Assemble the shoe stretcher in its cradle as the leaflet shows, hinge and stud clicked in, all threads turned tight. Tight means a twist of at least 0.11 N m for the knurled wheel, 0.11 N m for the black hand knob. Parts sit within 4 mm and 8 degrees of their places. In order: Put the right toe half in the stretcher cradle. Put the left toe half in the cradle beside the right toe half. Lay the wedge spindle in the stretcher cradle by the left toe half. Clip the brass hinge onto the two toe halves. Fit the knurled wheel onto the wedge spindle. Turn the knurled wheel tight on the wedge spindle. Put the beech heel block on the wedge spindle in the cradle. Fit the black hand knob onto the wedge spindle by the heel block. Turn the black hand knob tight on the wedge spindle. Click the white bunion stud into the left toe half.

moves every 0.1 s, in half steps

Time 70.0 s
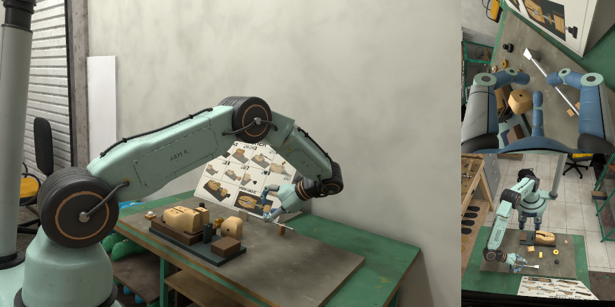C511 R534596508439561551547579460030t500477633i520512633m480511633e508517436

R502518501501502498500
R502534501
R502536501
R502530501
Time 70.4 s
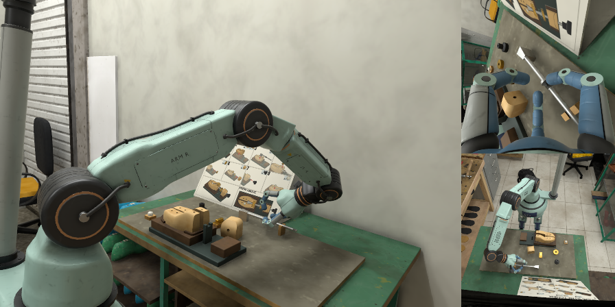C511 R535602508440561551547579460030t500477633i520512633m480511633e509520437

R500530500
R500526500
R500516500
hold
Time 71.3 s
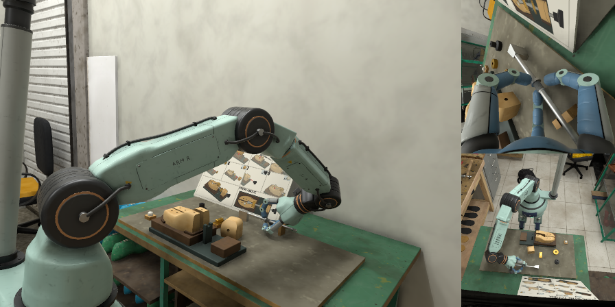C511 R535607508440561551547579460023t500480633i516509633m483510633e510523437

R500502500i495497500m504498500
Rt500499499i495497499m504498500
Ri495497499m504497500
Ri495497500m504497500
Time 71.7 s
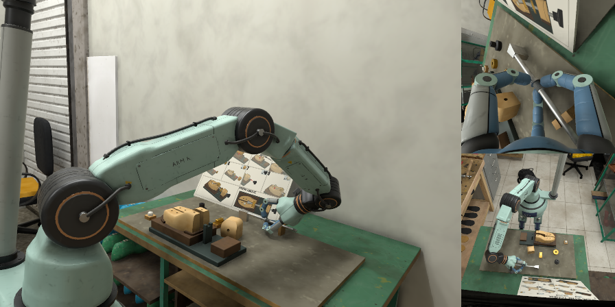C511 R535607508440561551547579460016t500479633i511506633m487507633e510523437

Ri500501500m504497500
Ri501501500m505498500
Rt500502500i499499499m501500500
Rt500504499i494496497m503499498
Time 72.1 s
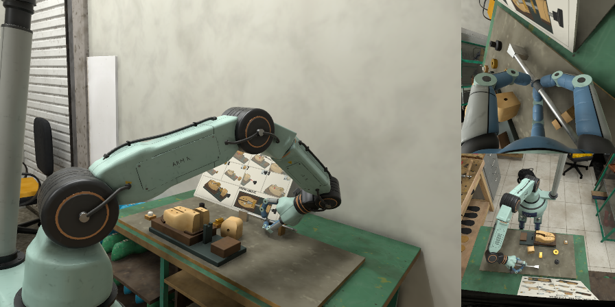C511 R535607508440561551547579460014t500479633i511507633m491505633e510523437

Rt500506497i491494494m505497495
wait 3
Rt500506497m505496495
Rm506496495
Ri492494494
hold
hold
R500486500504500504500
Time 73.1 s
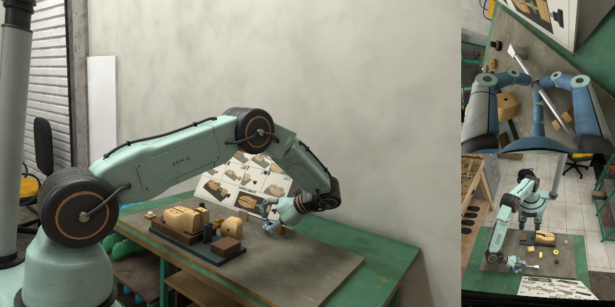C511 R534607508440561552546580461011t500480632i509506633m491505632e510523437

R499472497510500512500
R490468488510500512500
R478468478506500510500
R460464460
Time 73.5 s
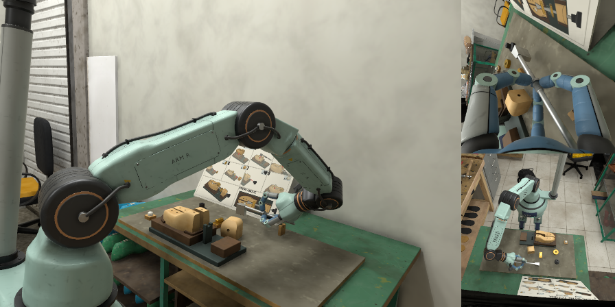C511 R532601506436553555541585465011t500480632i509506633m491505632e510520435

R443462445502500501500t500507496i491493493m507495494
R430458434502500501500m508495494
R426456429
R427454428
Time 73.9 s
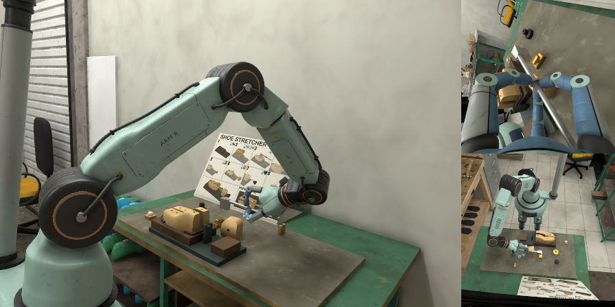C511 R515591490436552557540585466011t500480632i509506633m491505632e502500428

R426454429
R424456428
R426456429
R432460435
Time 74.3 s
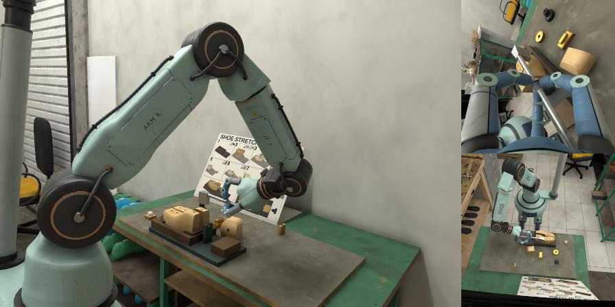C511 R499581475436552557540585466011t500480632i509506633m491505632e490484419

R438466440
R460488460
R479510480
R495514493
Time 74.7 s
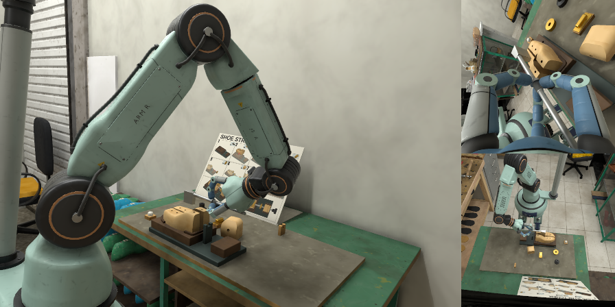C511 R491580468436552556540585466011t500480632i509506633m491505632e484478415

hold
hold
hold
R498506499504500497500
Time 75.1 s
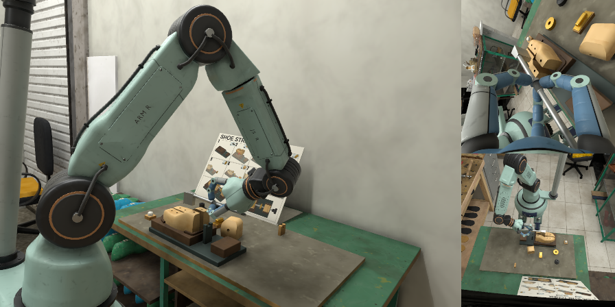C511 R491580468436552556540585466011t500480632i509506633m491505632e484478415

R498514499505500494500i492492493
R498520499504500496500
R500522500
R502526501501500498500
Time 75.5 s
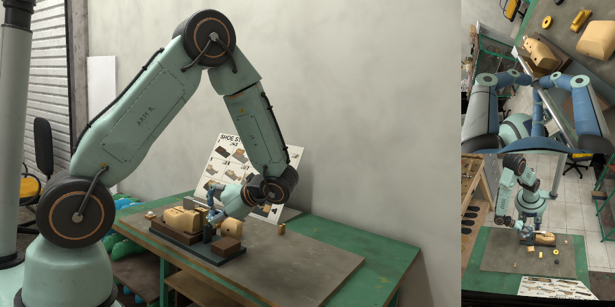C511 R491585468437553557543585469011t500480632i509506633m491505632e486479415

R500530500
R500534500
R500534500
R500532500m507496495
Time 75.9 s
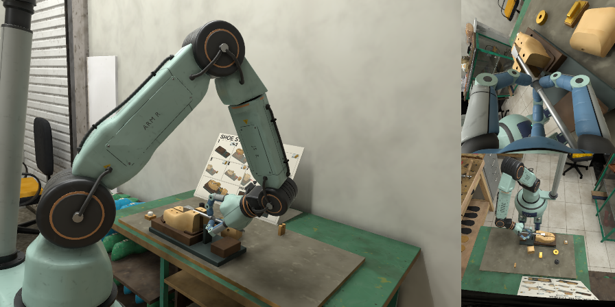C511 R491593468437553557543585469011t500480632i509506633m491505632e491483418

R500528500
R497522501
R497514501
R497506501
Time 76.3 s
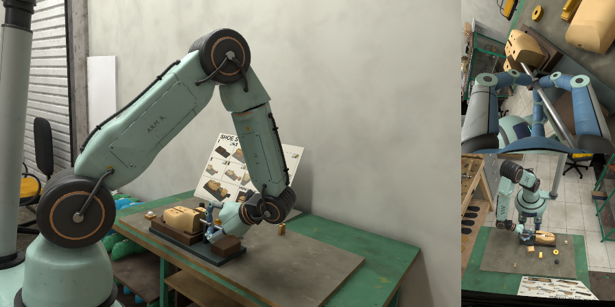C511 R491597468438553557543585469011t500480632i509506633m491505632e494486419

R500502500
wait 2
R500500500t500506497i494494495m505497497
Rt500502499i498498499m502499499
Rt500499500i501500500m499500500
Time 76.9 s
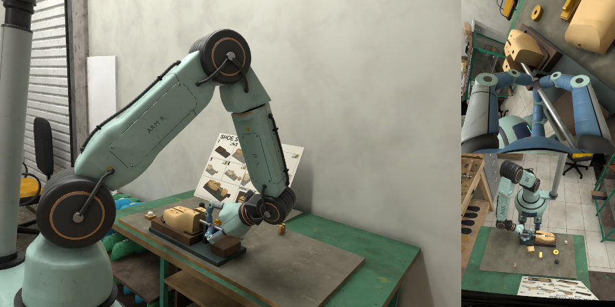C511 R491597468438553557543585469012t500480633i509506633m491505632e494487419

Rt500497500i503502500m497502500
Rt500495500i505502500m495503500
Rt500492500i512506499m489507500
Rt500497500i510505499m491505500
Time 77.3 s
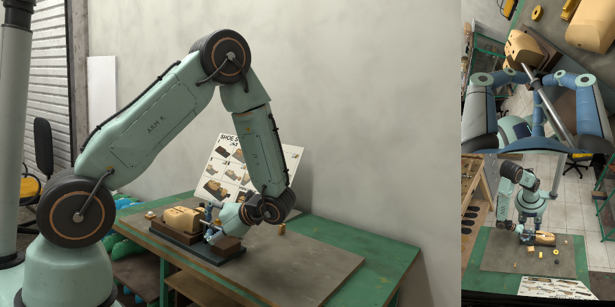C511 R491597468437553557543585469027t500473633i516510633m484510632e494487419

Rt500502499i506503499
Rt500504500i502501500
Rt500503500
hold
hold
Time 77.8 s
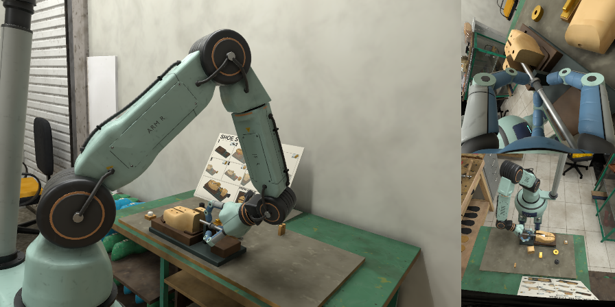C511 R491597468437553557543585469031t500477633i520512632m480512632e494487419

R500486500
R499468502
R498448504499498497500t500502499i497498499m503498499
R500434509501494489500t500500499i500499500m500499500
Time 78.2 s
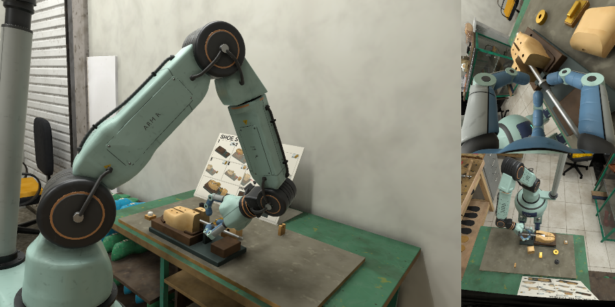C511 R491591469438554557544584469030t500477633i520512632m480511632e489482418

R503416526505482471500t500503498i496498498m503498498
R504406542508468453500t500499500i500500501m500500501
R502422555508456439500t500502500i497498499m503499499
R503444562508450435500t500504499i494497497m506497497
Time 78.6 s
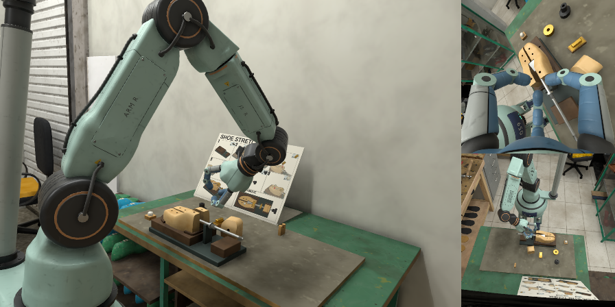C511 R491575475445568549570570482026t500478631i518510632m482510632e471471414

R504474563504446437500t500500501i501501500m500501500
R505496565502440438500t500499501
R505522565497436443500i504502502
R504544564493436447500
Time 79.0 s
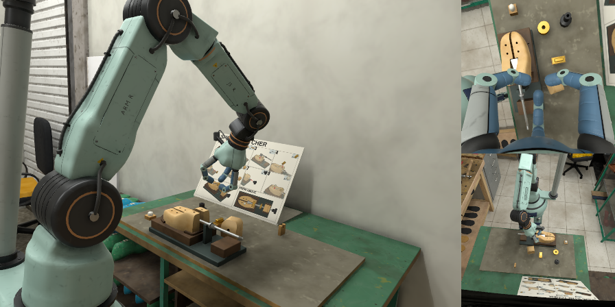C511 R493573490468591527593525527026t500479632i518511632m483511632e464470419

R503568562488436452500m499500501
R502586559486438457500
R500594549484446465500
R500590536486458475500
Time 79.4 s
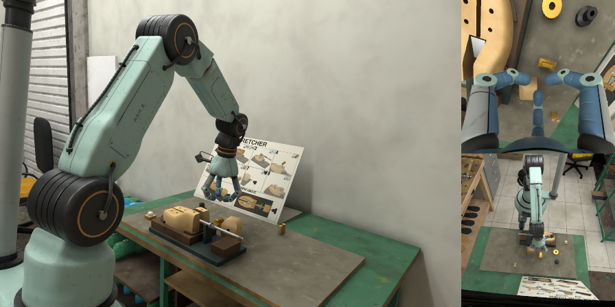C511 R495590502491599507576503566027t500479632i518511632m482511633e466479435

R501576525491470482500
R499554515495482488500
R500526504496492494500
R500508500
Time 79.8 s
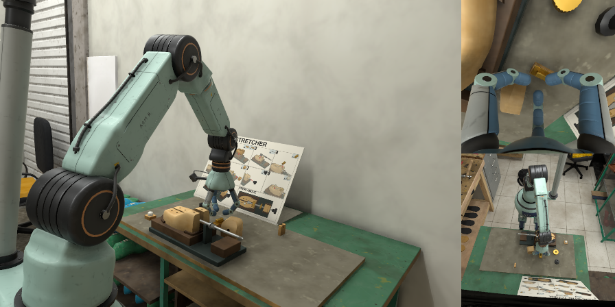C511 R495602506500600500564500577027t500479632i518511632m482511633e467486444

R501502498500500500500
hold
R500502500
R498512499
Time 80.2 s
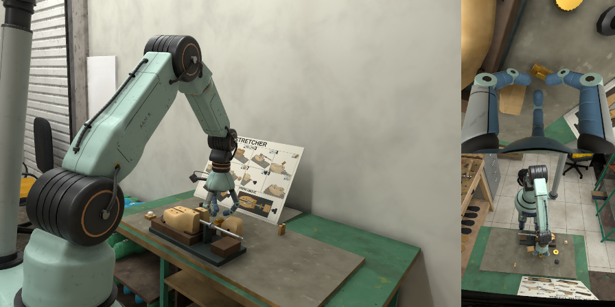C511 R495602506500600500564500577027t500479632i518511632m482511633e467486444

R498522499499502502500
R498522499
R500518500
R501518498
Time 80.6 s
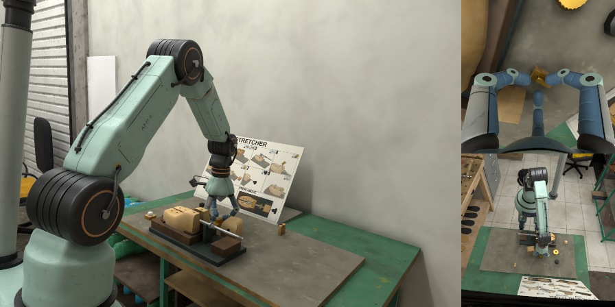C511 R495606506499600500564501577027t500479632i518511632m482511633e468488446

R501516498
R500508500
hold
Rt500503500i497498500m503498500
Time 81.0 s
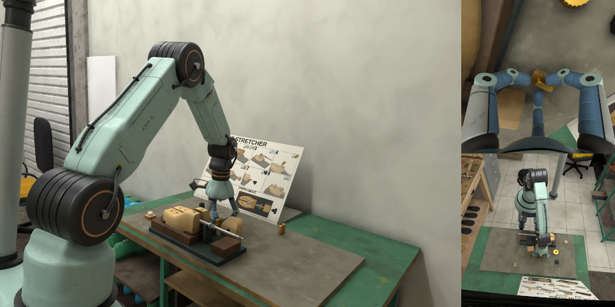C511 R495609506499600500564501577027t500479632i518511632m482511633e468489447

Rt500502499i498499499m503498498
Rt500503500i497499500m502498500
Rt500502500i498499499m502499499
Rt500501501i499500501m500500501
Rt500501499i498498499m503499499
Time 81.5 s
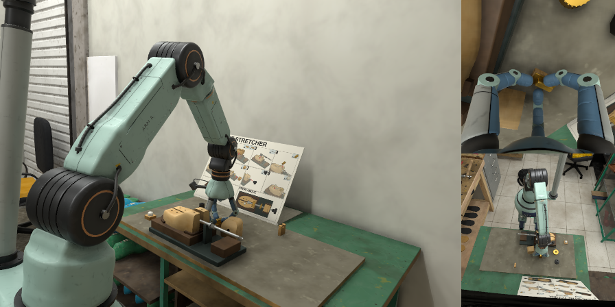C511 R495609506499600500564501577020t500482632i516509632m484509632e468489447

R500502500t500503498i494497497m506497497
R500504500t500500501i500500501m500500501
R500504500t500499501
R500504500t500503501m498501502
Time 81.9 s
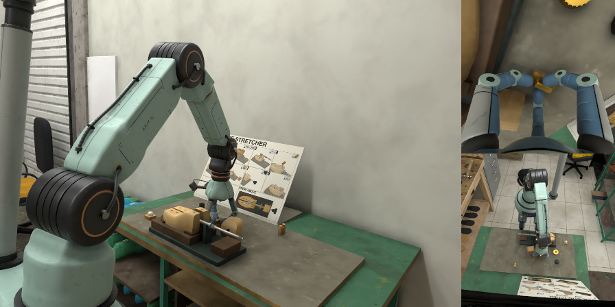C511 R495609506499600500564501577018t500483632i515509633m486508632e469489447

Rt500505500
hold
Rt500504500
Rt500504500
Rt500500499i498499499m501499499
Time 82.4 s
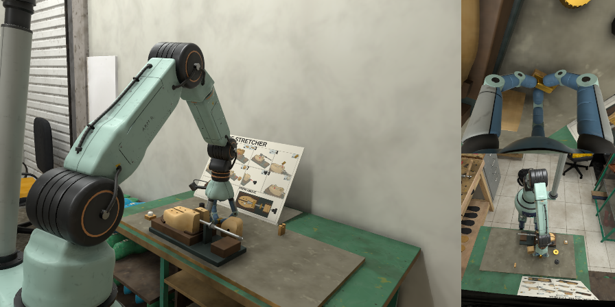C511 R495609506499600500564501577014t500489633i515509633m486508633e469489448

Rt500502498i495497497m505497497
Rt500503496i492495495m507496495
Rt500503498i495497497m505497497
Rt500501499i496498498m503499499
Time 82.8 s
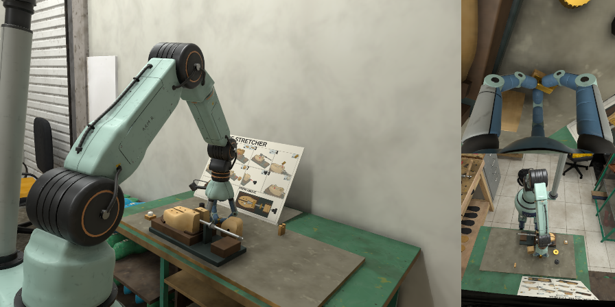C511 R495609506499600500564501577011t500489631i514507632m488507631e469489448

Rt500502499i495498497m504499498
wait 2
R501492498
R501482498
R500474500m504498498
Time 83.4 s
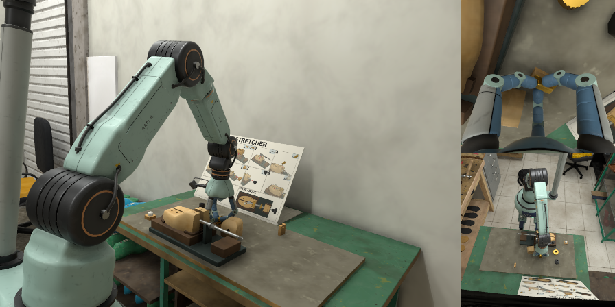C511 R495607506499600500564501577011t500489631i514507632m488507631e468488447

R498468499
R496454491
R490436479
R483420467m504498497
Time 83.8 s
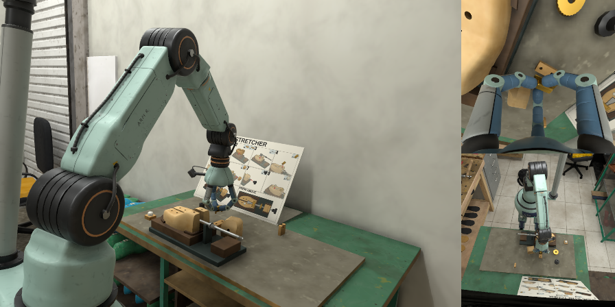C511 R494595502499600500564500577011t500489631i514507632m488507631e465482441

R478416455501500498500m505498497
R472420444i494497496
R469430433t500503498i493497496m506497496
R464448424500498500500i493497495
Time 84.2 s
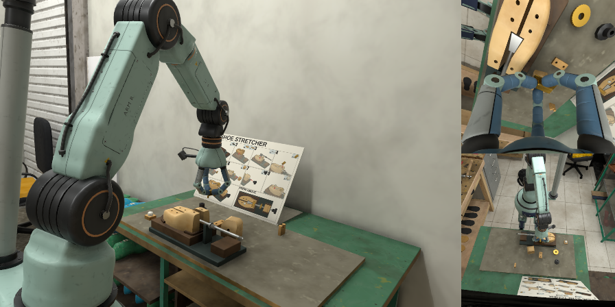C511 R487579489500600502564499577011t500489631i513507632m488506631e458471425

R461468418
R465500427500500500500
R474526445
R485538468
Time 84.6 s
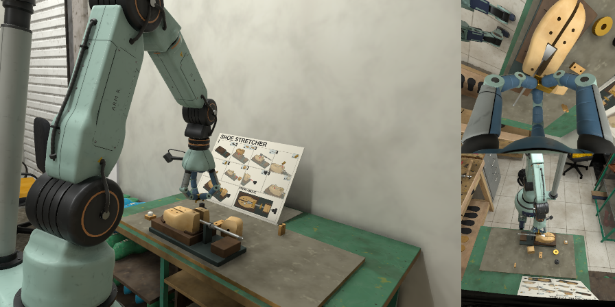C511 R480580475501600502564498577010t500489631i513507632m488506631e451465412

R495534488m507498495
R499520497
hold
hold
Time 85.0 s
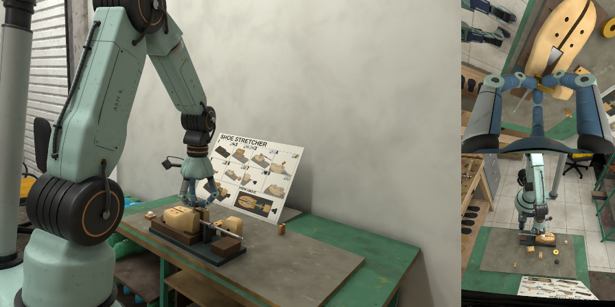C511 R480584474500600502564498577010t500489631i514507632m488506631e452465414

hold
R500504500504498497500
R500508500507498495500
R498508499504500496500
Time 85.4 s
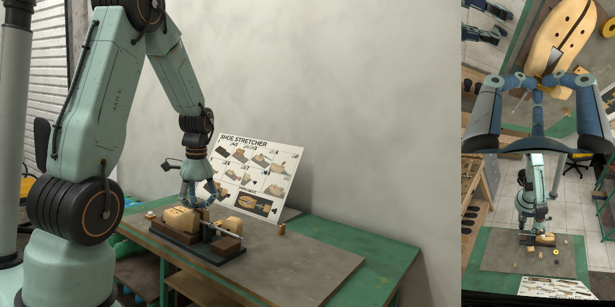C511 R480585474502600504563495577010t500489631i514507632m488506631e452465413

R500508500
R500508500501500498500
R500506500
hold
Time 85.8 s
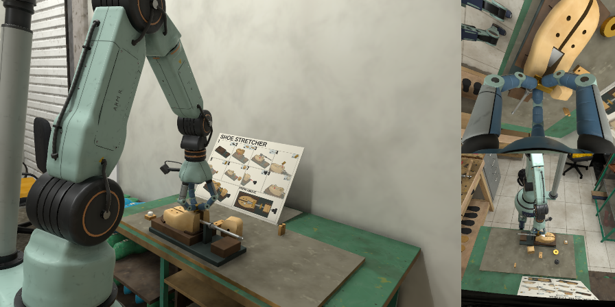C511 R480587474504600505563494577010t500490631i514507632m488506631e452465413

hold
hold
R500506500t500506497i488495492m511495492
R500512500t500509495i484492488m515493488
R500514500t500509494i483492487m516493487
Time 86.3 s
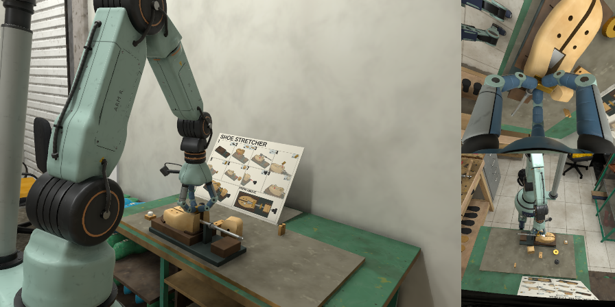C511 R480588474504600505563493577010t500490631i514507632m488507631e452465414

R500512500
R500518500m516492487
R500520500t500508495
R500512500t500509494i484491488m515492489
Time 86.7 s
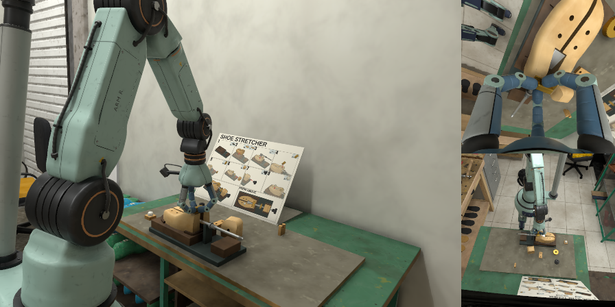C511 R480589474504600506563493577010t500490630i514507631m488506630e453466415

R500504500
R502498501
R500492500
R500492500
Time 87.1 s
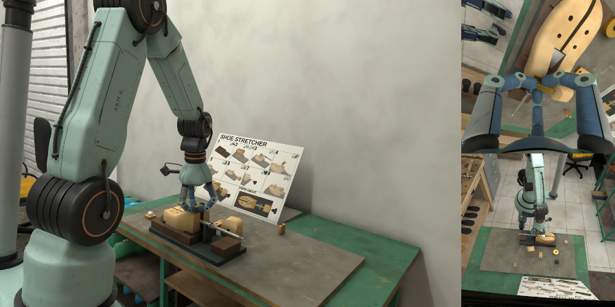C511 R479588474504600505563494577010t500490631i514507632m488506631e452465414

hold
Rt500510493
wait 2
R500500500
R500504500t500507495i487494491m512494492
Rt500503498i495498497m504498497
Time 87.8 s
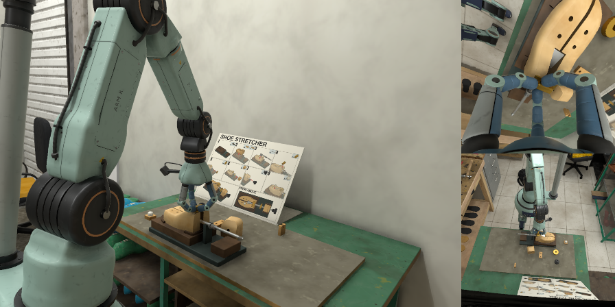C511 R480588474504600505563493577009t500491630i514507632m488505631e452465414

Rt500498500i501501500m499501500
Rt500496500i503502500m497502500
Rt500494500i505503500m495503500
Rt500492501i505503501m495504501
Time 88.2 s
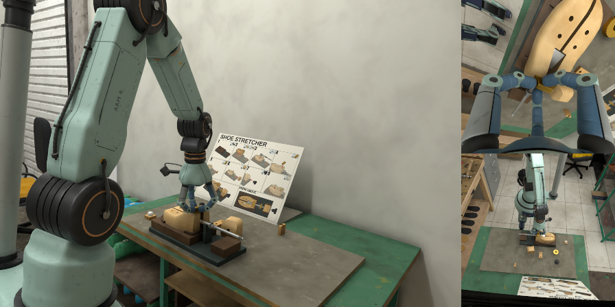C511 R480588474504600505563493577015t500487630i516508632m485507631e452465414

Ri501502501m497503501
Rt500496502m499502501
Ri499500500
Rt500499501
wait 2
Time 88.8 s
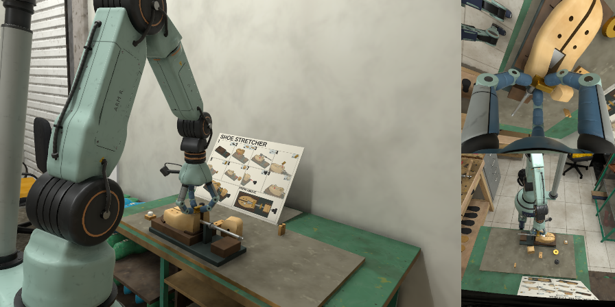C511 R480588474504600505563494577024t500480633i517510632m483510632e452465414

R500486500
R500470500
R500460500
R500460500
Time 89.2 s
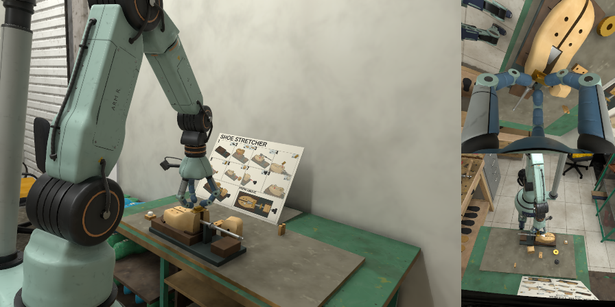C511 R480583474504600505563493577024t500480633i517510632m483510632e451464411

R500474500
hold
hold
hold
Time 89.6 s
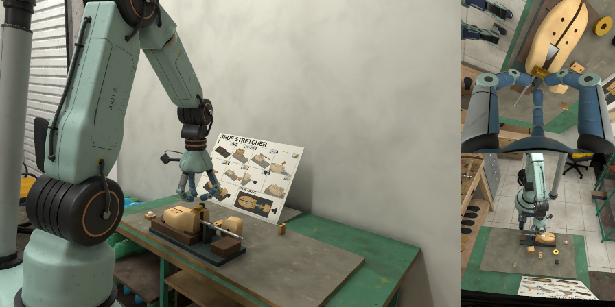C511 R480579474504600505563493577024t500480633i517510632m483510632e450464409

Rt500499500
Rt500492506i506504506m494504506
Rt500477514i523513515m477513515
Rt500453516i539522516m462522516
